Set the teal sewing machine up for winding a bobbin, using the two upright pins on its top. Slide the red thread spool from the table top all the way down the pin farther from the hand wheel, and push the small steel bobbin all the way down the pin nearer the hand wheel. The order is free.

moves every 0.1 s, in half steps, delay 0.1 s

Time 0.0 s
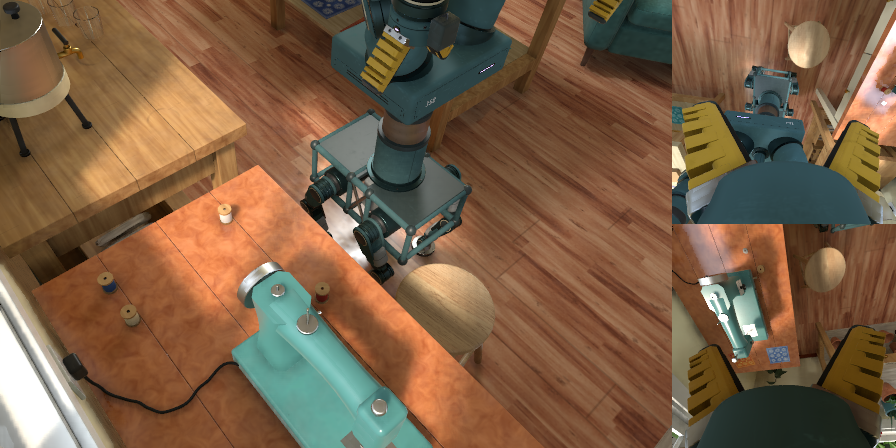C553 R529619406500600500576500565087e516584488 L627628467500600500424500435087e627582552

hold
R498510500500494502500
R494528500500482508500
R490550497499476512500
R488566497499474512500
R484580497499470512500
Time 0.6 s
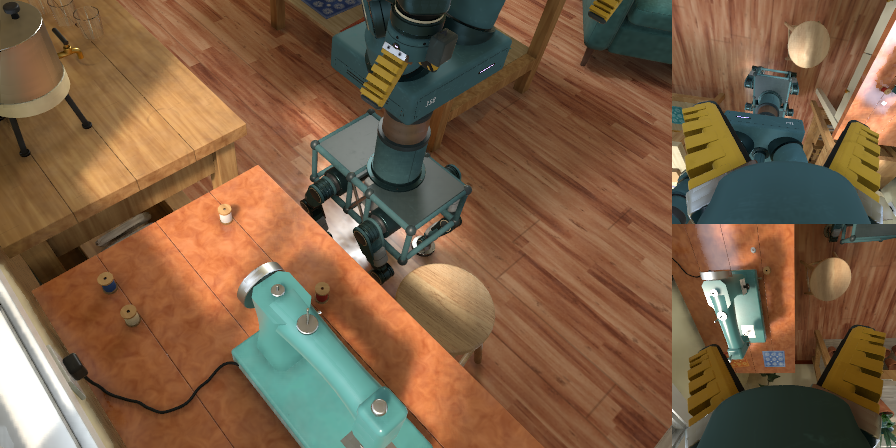C553 R527627405494600499567505574087e516584489 L627628467500600500424500435087e627582552

R484584497499470512500
R484586497499470514500
R484586495499468514500
R484582495499468514500
R484582497499466514496
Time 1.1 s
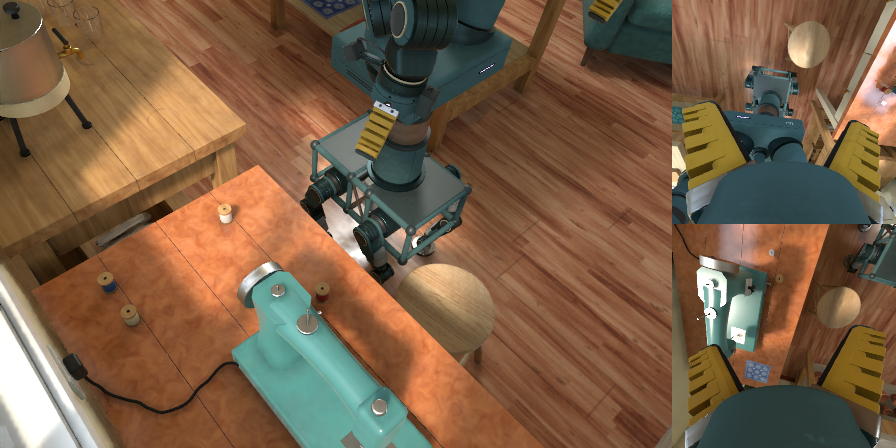C553 R523650404483598496541511590087e516584488 L627628467500600500424500435087e627582552

R482584497497466516500
R484582497497466516492
R486584497499464516500
R484582497499464514495
R484584497499464514500
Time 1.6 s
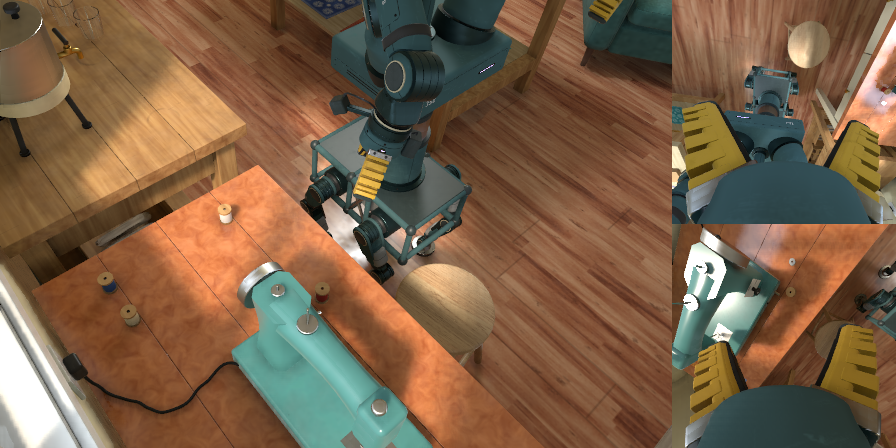C553 R519673403471595487507516598077e516586483 L627628467500600500424500435087e627582552

R484584497497466516495
R484584497497466516500
R484584495499464516495
R484584495499464516500
R484584497499466514495
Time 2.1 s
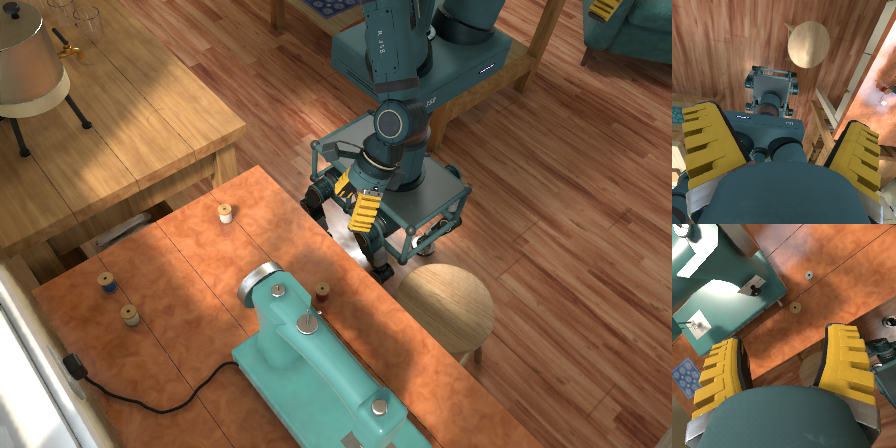C553 R514696402464590475472515595067e517591473 L627628467500600500424500435087e627582552

R484582495497466514500e501536452
R484582495497466514494
R484584495499468514500
R486584495499468514500
R484584493497468514500
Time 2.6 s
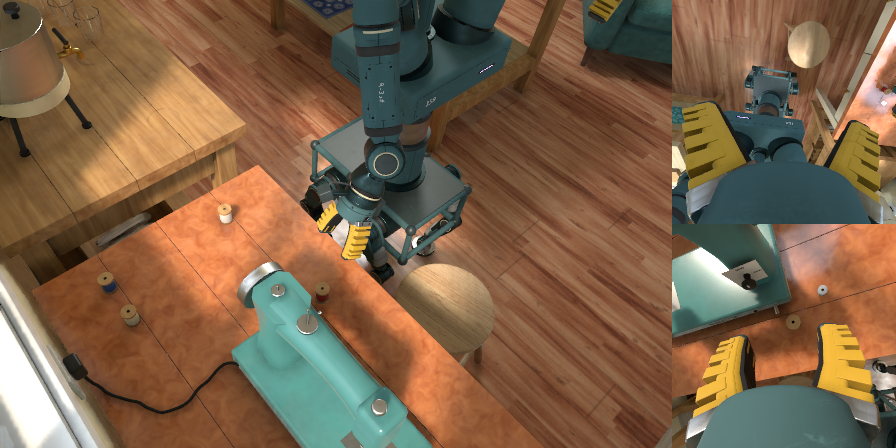C553 R510719401462585463442509581059e518602460 L627628467500600500424500435087e627582552

R485582491497470514500
R487576491497472514500
R489572491497472512500
R491554491497476510500
R492536494498482508500
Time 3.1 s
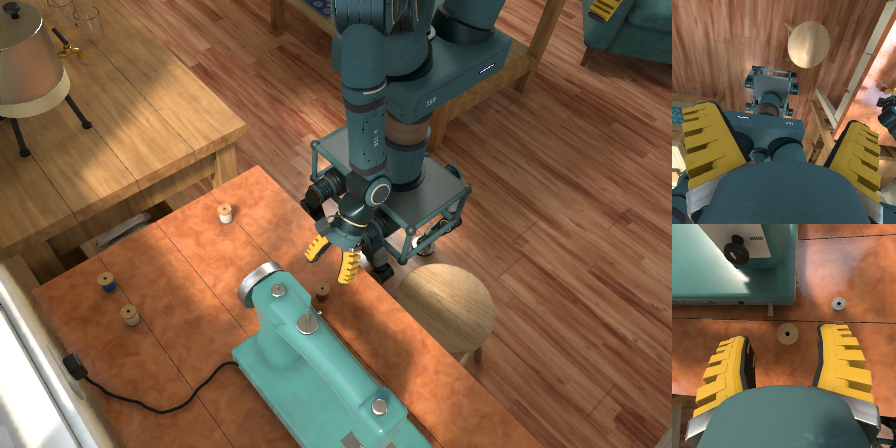C553 R506740399464580452421502562059e515619447 L627628467500600500424500435087e627582552

R496520496500490504500
hold
hold
R500504498
R496520494
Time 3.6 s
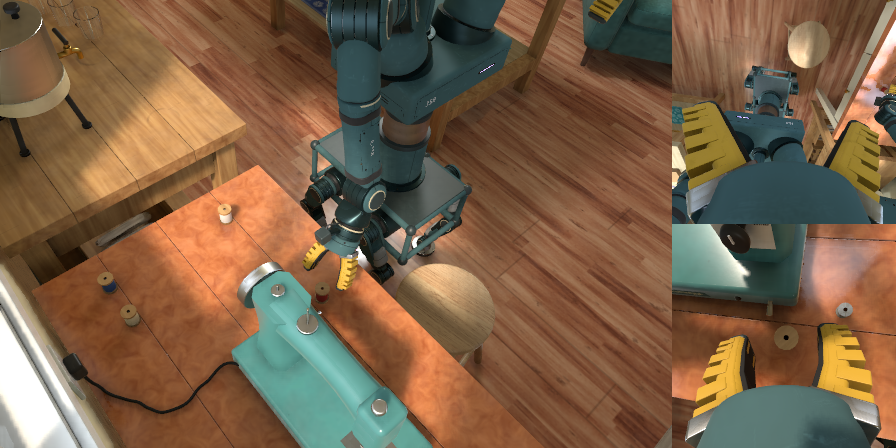C553 R506744398465579450418500557059e514624444 L627628467500600500424500435087e627582552

R491536489
R491548489
R493550492
R496540494
R498526496
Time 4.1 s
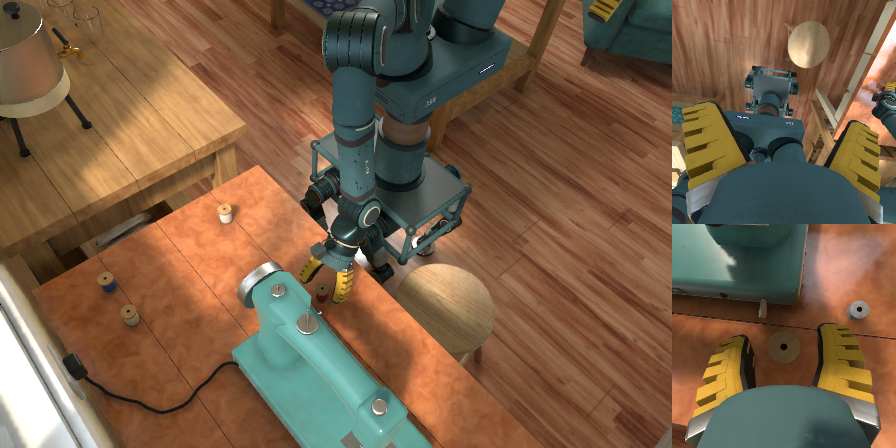C553 R504755396465579450418500557059e513633440 L627628467500600500424500435087e627582552

R498512498
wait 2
R502500500500500500460
R500500500500500500460
R500500500500500500460
hold
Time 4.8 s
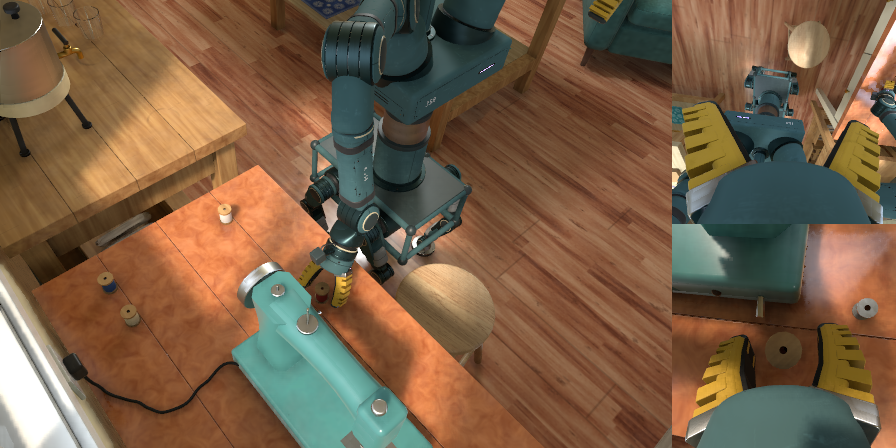C553 R504757395465579450418500557059e513637439 L627628467500600500424500435087e627582552

R500500500500500500460
R500500500500500500469
R500502500
hold
hold
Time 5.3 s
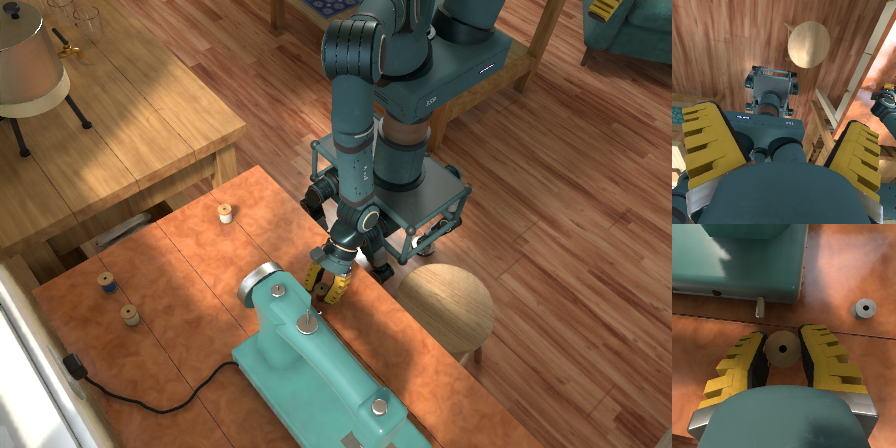C553 R504757396465579450418500557027e513636439 L628628468500600500424500435087e627582552

hold
hold
R500480498
R502452496
R505422488
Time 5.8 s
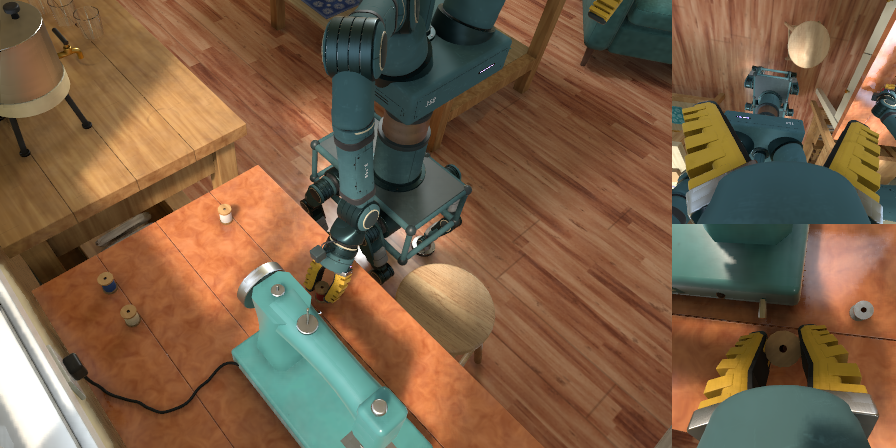C553 R504754395465579449418500557027e513635439 L627628467500600500424500435087e627582552

R507404482500502500500
R507398476
R510400471500502500500
R508402466500504500500
R508400462e526440540
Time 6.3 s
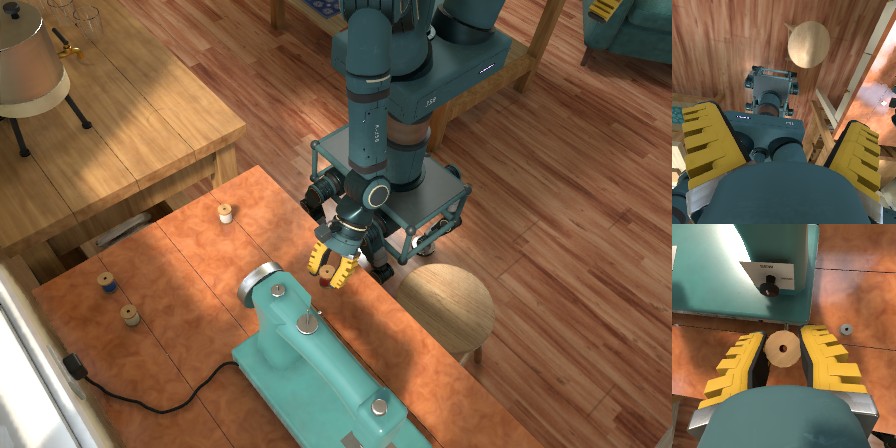C553 R506728389465579450418500558027e518615448 L627628467500600500424500435087e627582552

R508402460500502502500e520450537
R507404456500502502500e516458535
R505406452500504500500e506468530
R503408450
R497410446
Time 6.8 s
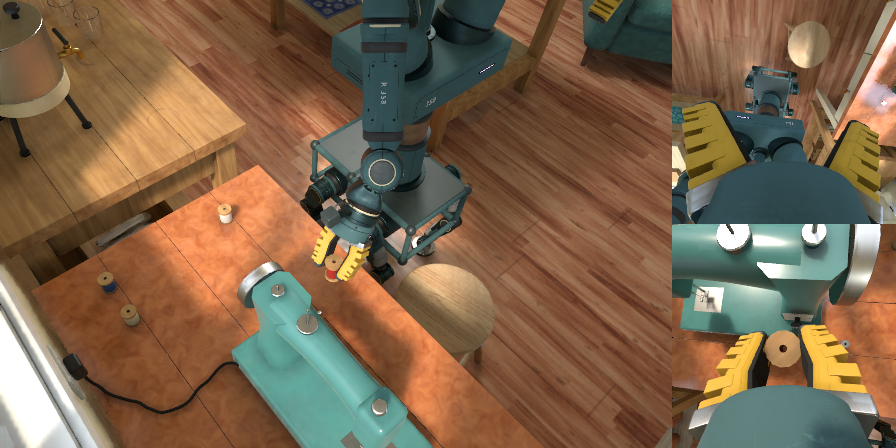C553 R508702378463579450420500560027e523602458 L628628467500600500424500435087e627582552

R494416441500502500500
R488426437
R484436437500502500500
R481456449
R484476465
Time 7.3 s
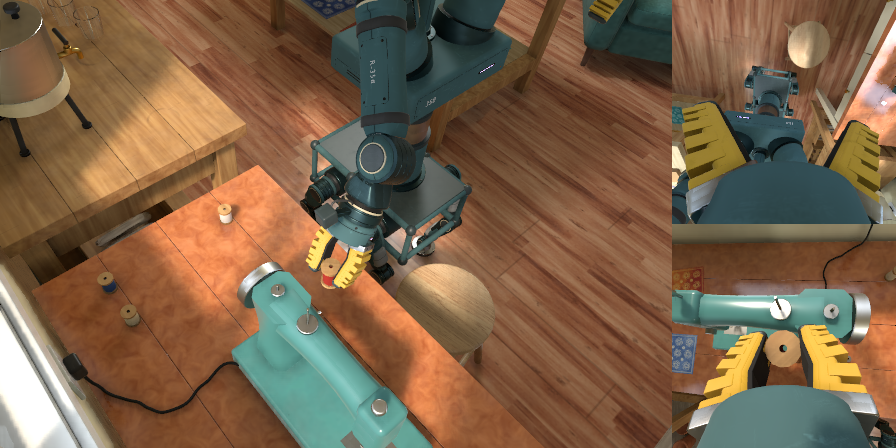C553 R505681361463579451421501562027e520601460 L627628467500600500424500435087e627582552

R491490483
R496498496
R500500500
hold
R500500498
R491502487502500502500
R483504477
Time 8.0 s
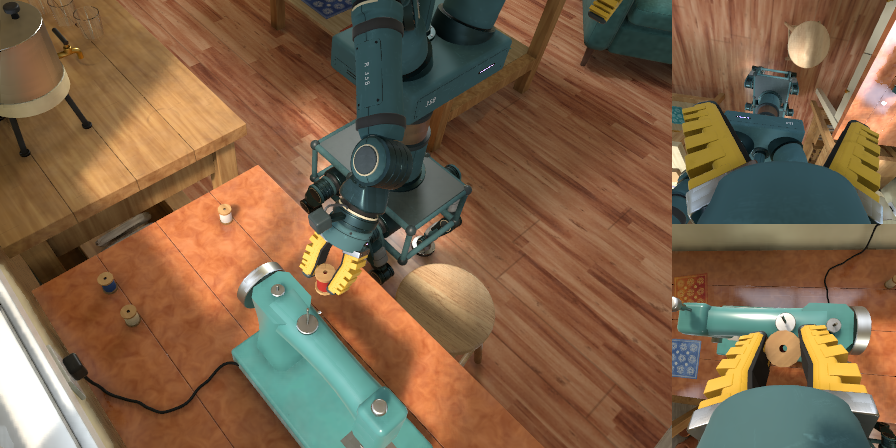C553 R503679358462579451421500561027e519603458 L627628467500600500424500435087e627582552

R478506469502500502500
R474506466
R480506475500500502500
R487506483
R495506492
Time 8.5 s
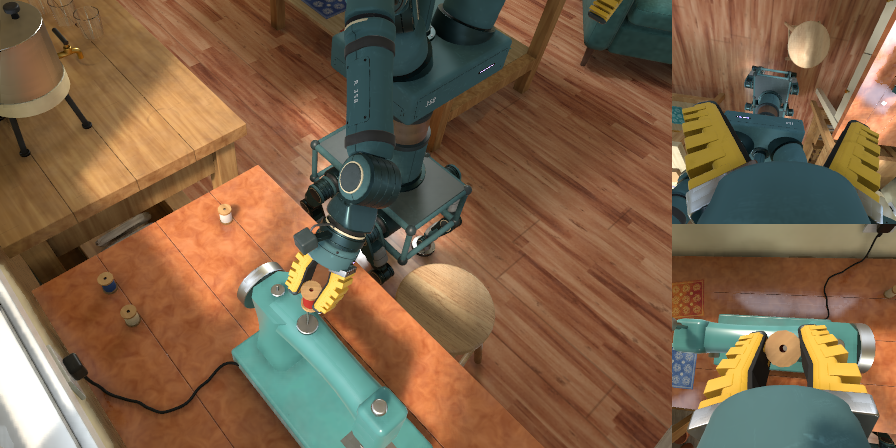C553 R498681351461579453421498562027e518610452 L627628467500600500424500435087e627582552

R498508496
R500508498
R500508500
hold
R500502500502500500500
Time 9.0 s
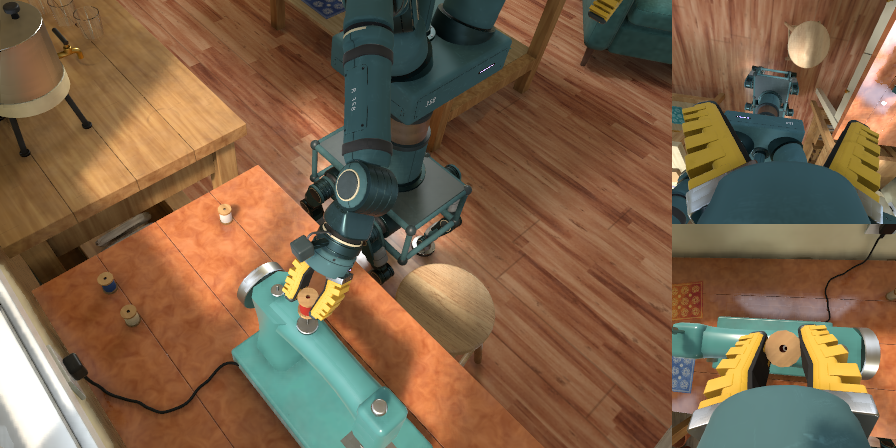C553 R497683349461579452421498562027e518612451 L627628467500600500424500435087e627582552

hold
hold
R500510500
R500522502
R500532500
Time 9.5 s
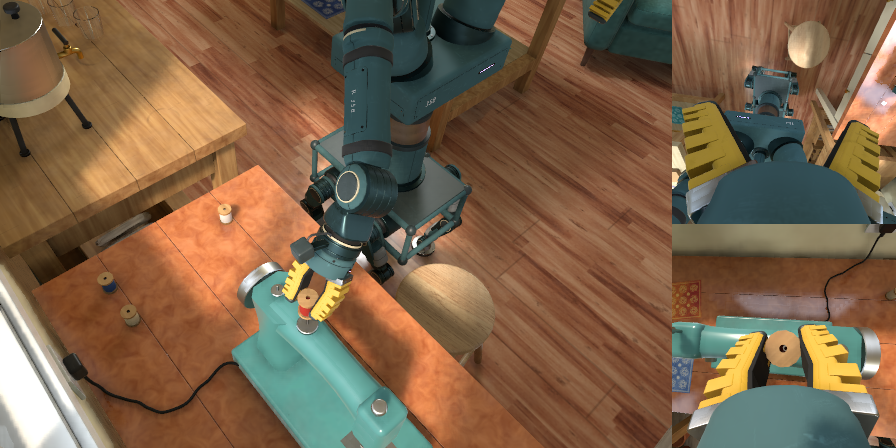C553 R497684349461579453421497562027e518613450 L627628467500600500424500435087e627582552

R502538500
R500538500
R500530500
R500522500
R500514500
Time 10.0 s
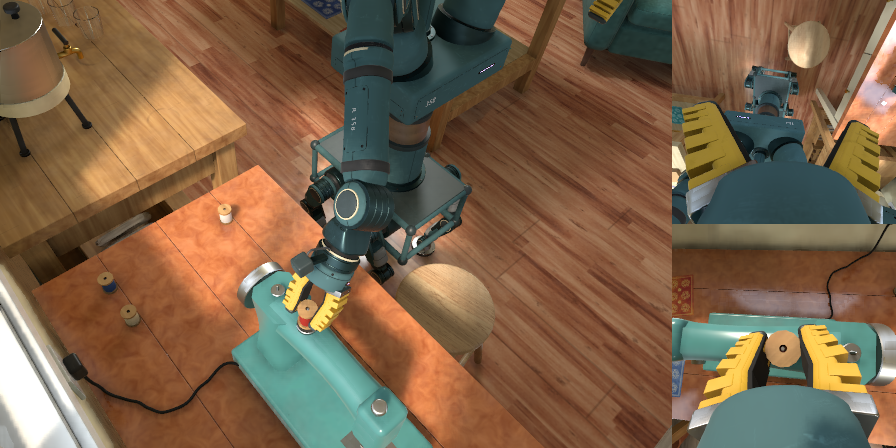C553 R497693350461579453421497562027e519616448 L627628467500600500424500435087e627582552

R500506500
hold
hold
R500502500500500500529
hold
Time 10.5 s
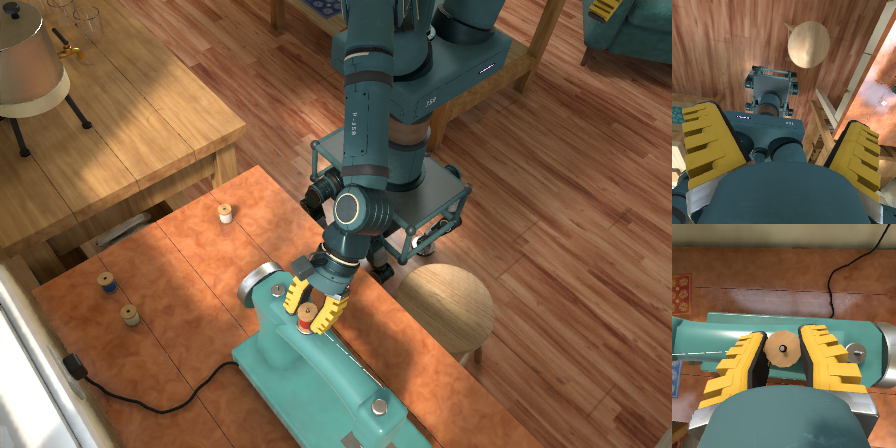C553 R497695350460579453421497562027e519617447 L627628467500600500424500435087e627582552

hold
hold
hold
hold
hold
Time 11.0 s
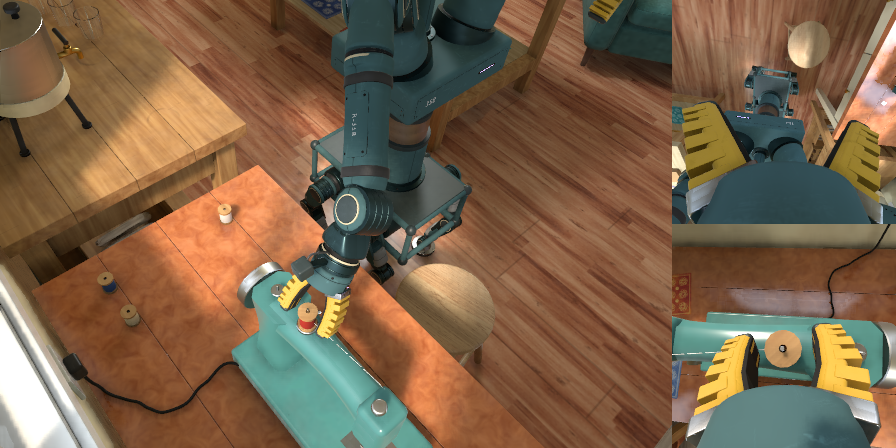C553 R497695350460579453421497562052e519617447 L627628467500600500424500435087e627582552

hold
R513488519
R525478544500502500500
R527478576500508500500
R522494600500514498500
R505516605500518498500
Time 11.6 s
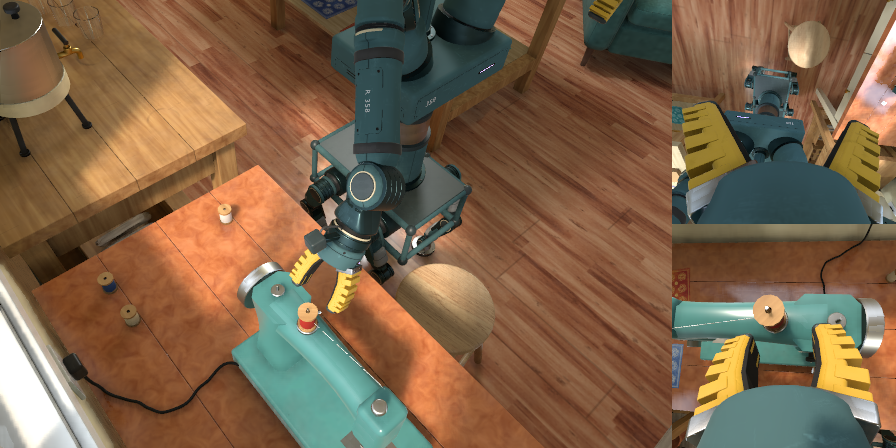C553 R502691362459579454424498564052e521608453 L628628467500600500424500435087e627582552

R492534604502520498500
R484550599502522498500
R478562595502522498493e497492510
R473572586502522498500
R465580578502522496500
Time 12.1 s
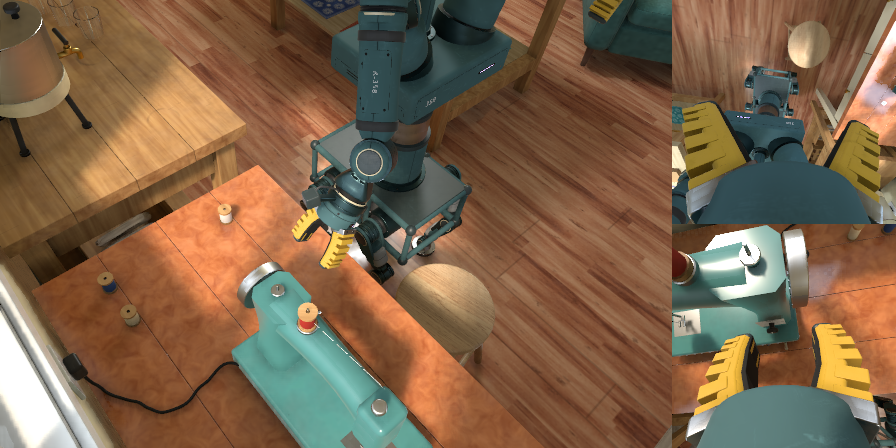C553 R499703388453580463437499577052e523599461 L628628468500600500424500435087e627582552

R466586564500522496500
R467590554500522498492
R465598542500520498500
R462602528500520498500
R465602512500520498500
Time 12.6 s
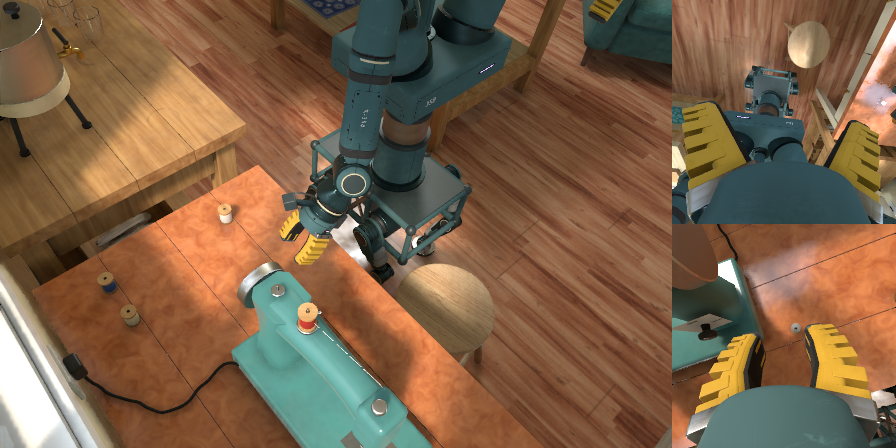C553 R489728403448581473453500588041e524609452 L628628468500600500424500435087e627582552

R472594500500518498500
R480574495500514498500
R489548491500510498500
R494522494
hold
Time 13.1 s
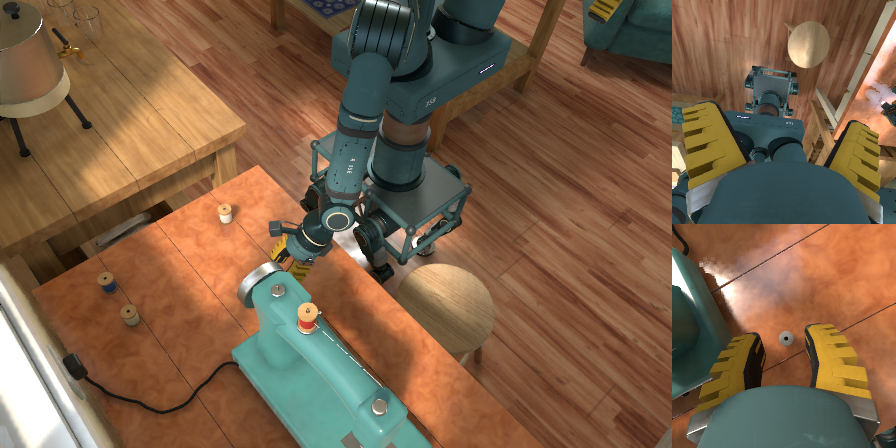C553 R483748403446582480466500594041e523628440 L627628467500600500424500435087e627582552

hold
hold
R494518498
R488536495
R486548495
R490548495
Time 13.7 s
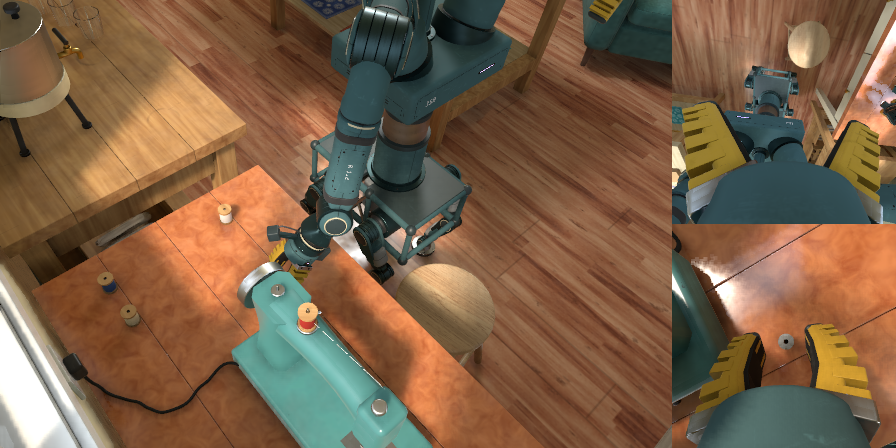C553 R482752402446582480466500594041e522633438 L628628467500600500424500435087e627582552

R494538498
R496522498
R498510500
R500504500
hold
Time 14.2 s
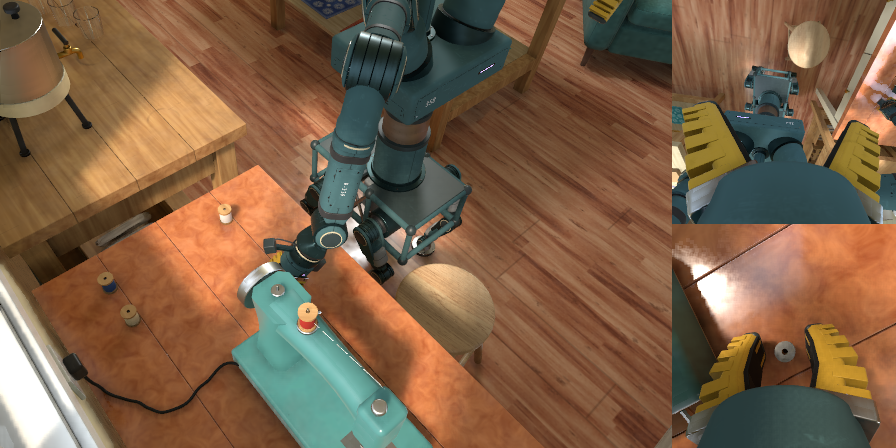C553 R480760402446582480466500594041e521641436 L627628467500600500424500435087e627582552

R500500500500500500471
hold
hold
hold
hold
hold
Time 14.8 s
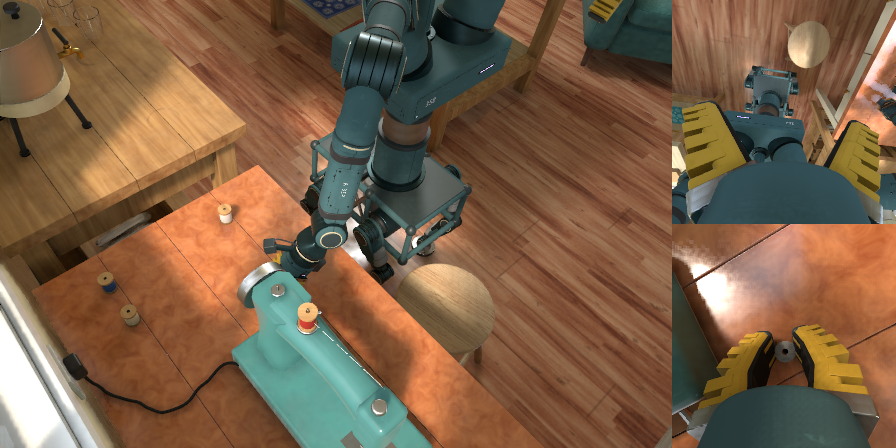C553 R480761402446582480466500594018e521641436 L627628467500600500424500435087e627582552

hold
hold
R502476502500498500496
R504448506500494500500
R507420508500490500500
R512404507500488500500
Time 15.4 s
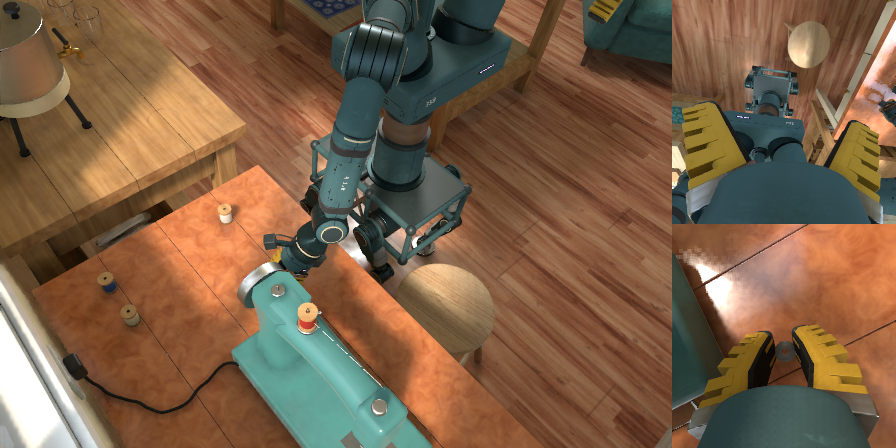C553 R480755402447582479463500593018e521635437 L627628467500600500424500435087e627582552

R518398503502488500500
R524396498502486500500
R529400492500484500500
R533402484500484500500
R534406476500484502500
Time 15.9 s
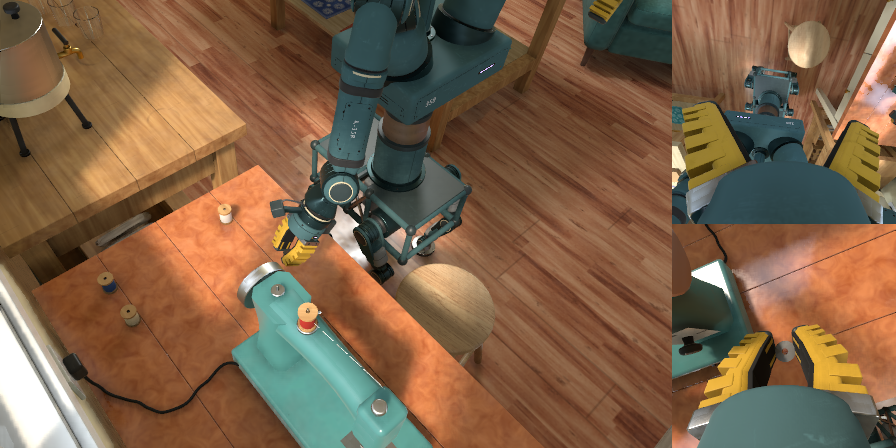C553 R486728402450582472451500587018e523611450 L628628467500600500424500435087e627582552

R536408468500484500500
R535410456500484500500
R531416446500484500500
R520424429500484500500
R503438420500484500500
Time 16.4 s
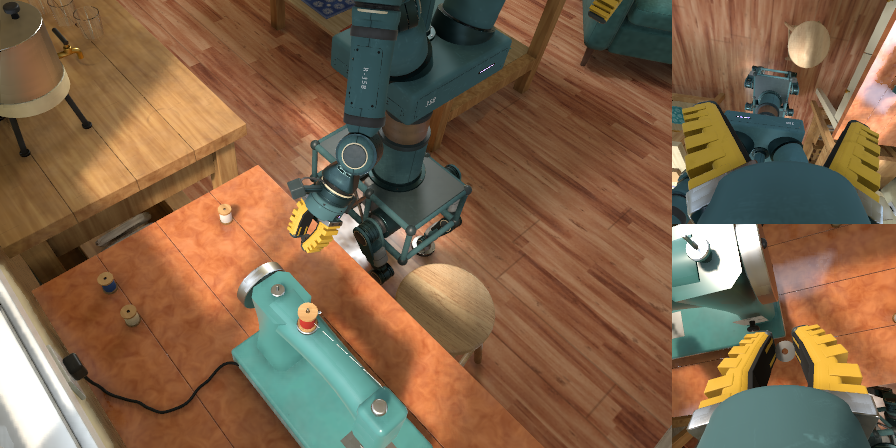C553 R495703392455582465439501579018e523598463 L627628468500600500424500435087e627582552

R483454415500484500500
R467468420500486500500
R464482440500488502500
R472494462500490502500
R485498483
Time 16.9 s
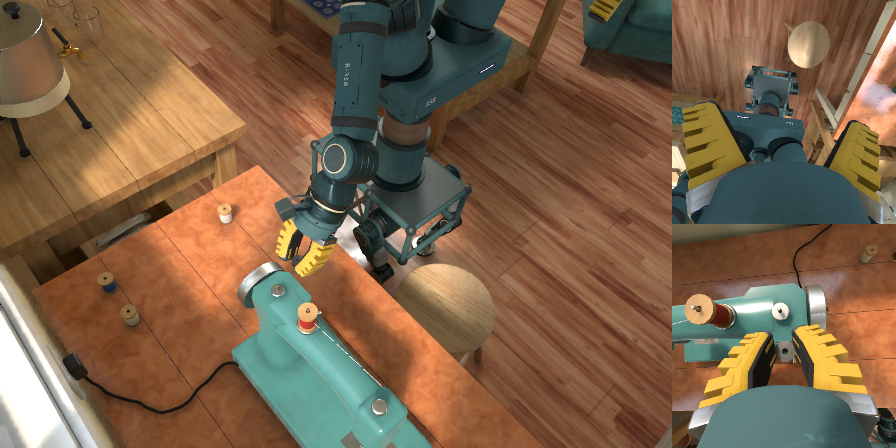C553 R491691372460582460429500571018e518602460 L627628467500600500424500435087e627582552

hold
hold
hold
R493502492
R485504483
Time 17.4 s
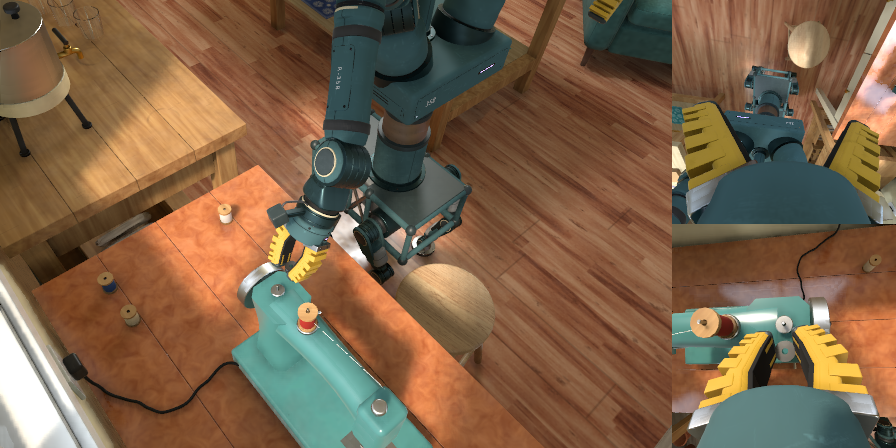C553 R489691370460582459428500569018e517603459 L627628467500600500424500435087e627582552

R479508479
R479508479
R483508483
R489508489
R494510494
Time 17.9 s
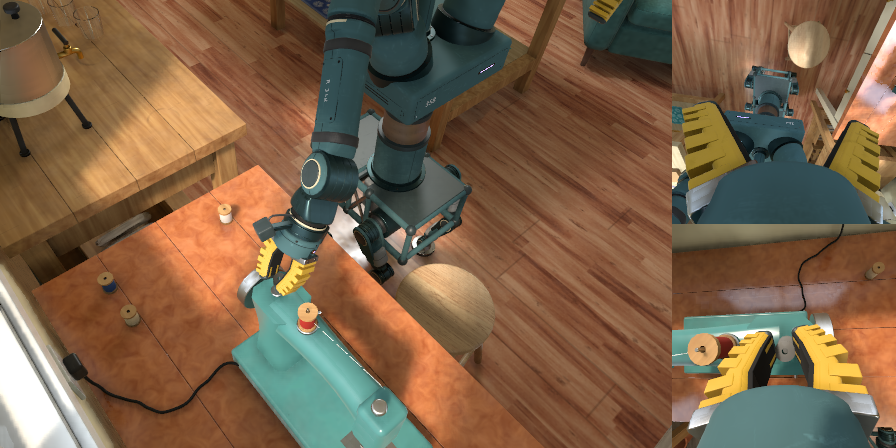C553 R484693365460582459428500569018e515607456 L627628467500600500424500435087e627582552

R498508498
R500508500
R500508500
hold
hold
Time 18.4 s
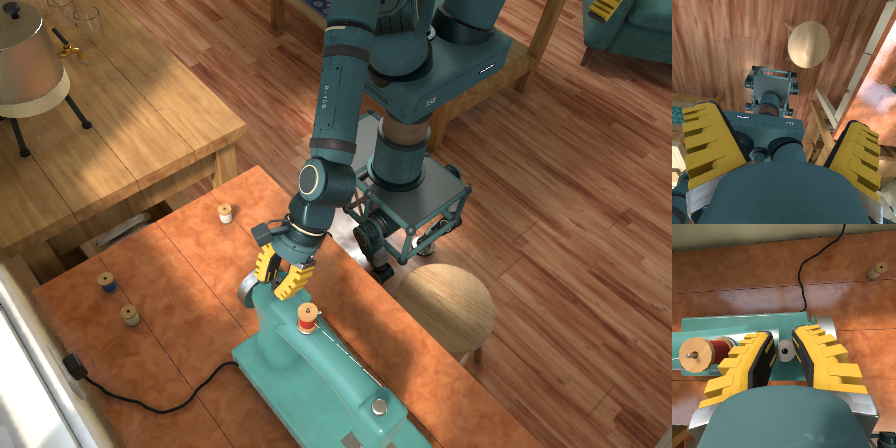C553 R483695364460582459428500569018e515609454 L627628467500600500424500435087e627582552

hold
R500504500
R500510500
R500512500
R502512500
R502510500
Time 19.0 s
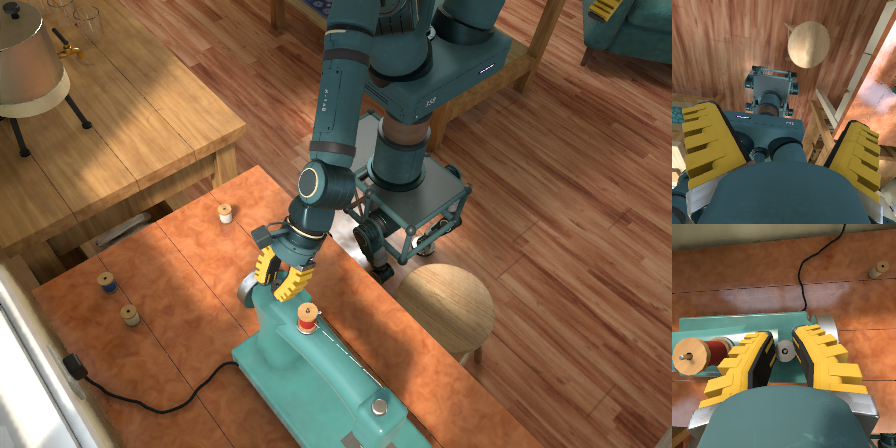C553 R483697364460582459428500569018e515610453 L627628467500600500424500435087e627582552

R500508500
R500504500500500500505
hold
hold
hold
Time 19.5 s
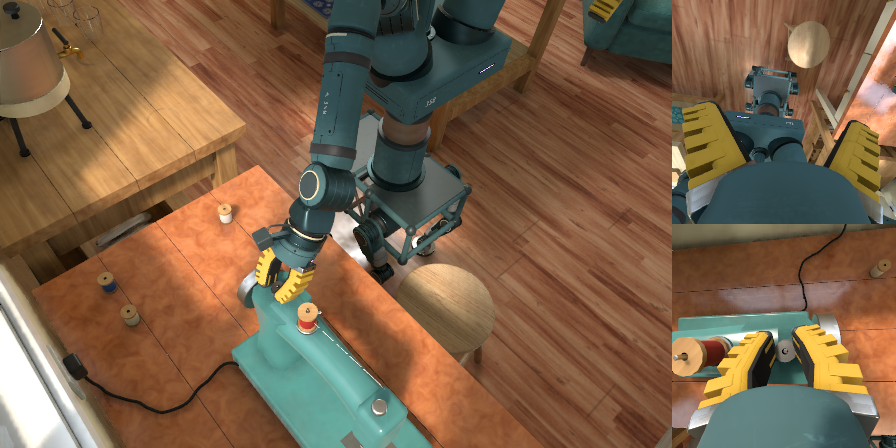C553 R483698364460582458428500569018e515610453 L627628467500600500424500435087e627582552

hold
hold
R500504500500500500520
hold
hold
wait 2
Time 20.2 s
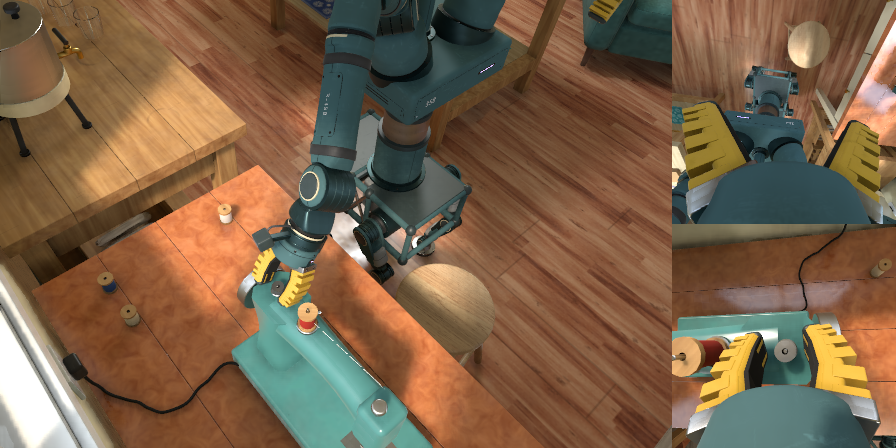C553 R483698364460582458428500569038e515610453 L627628467500600500424500435087e627582552

hold
R504488504
R509468511
R521444523
R534424536
R541418543
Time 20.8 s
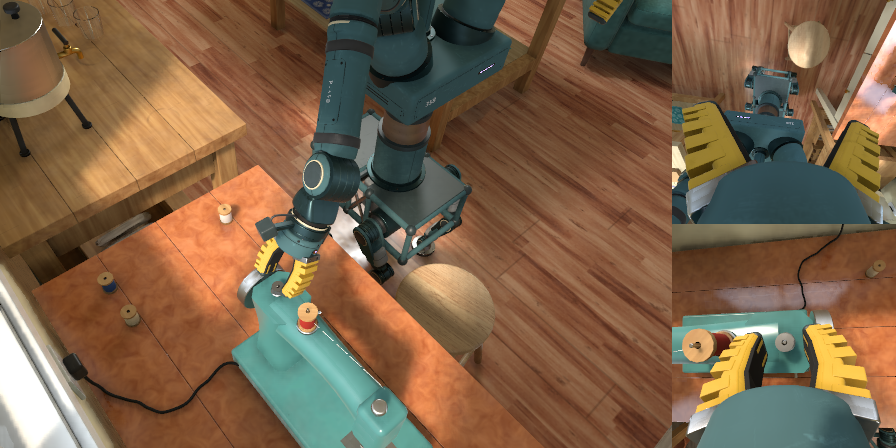C553 R486692367460582458428500569038e516605457 L627628467500600500424500435087e627582552

R543422545
R538436538
R524454526
R513474515
R506490506
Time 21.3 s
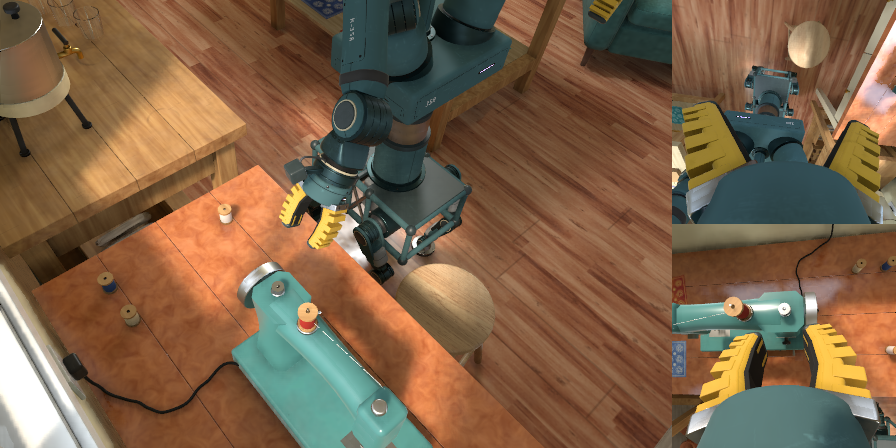C553 R495673377460581458427500569038e517593471 L628628468500600500424500435087e627582552

hold
hold
hold
hold
hold
